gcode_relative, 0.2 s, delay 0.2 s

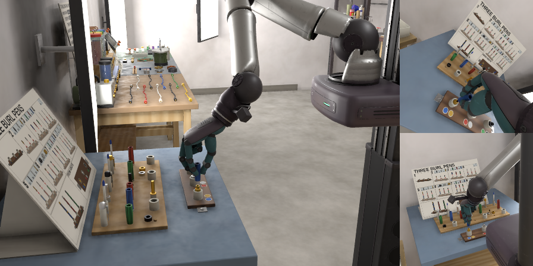R 490 130 91, 5 -1 -100, 100 8 5, 6, tips 14 35 124, 24 53 125, 6 58 126, -10 43 56, -22 42 51. Base. Camera 542 1093 514, -6 -95 -32, -100 7 -1

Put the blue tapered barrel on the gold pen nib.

G91 G1 X0.1 Y1.1 Z-6.3 A-0.3 B0.1 C0.0 S0.0
M100 (middle) 0.2 0.0 -1.0
